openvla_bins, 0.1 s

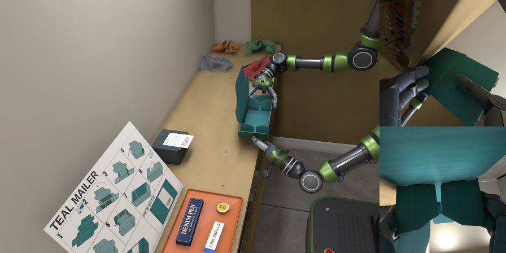R 318 -94 1425, -15 93 -34, 97 6 -25, 115, tips 0 -74 145, 12 58 147, -12 58 150. L 266 60 1201, -36 -41 84, -75 -41 -52, 44, tips 0 31 146, 12 -30 146, -12 -30 146. Base. Camera 1674, -10 -81 -58

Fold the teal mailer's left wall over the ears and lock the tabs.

128 128 128 128 128 128 203 128 128 128 128 128 128 128 128 128 128 123 129 119 127 140 90 128 128 128 128 128 128 128 128 128 128 128 128
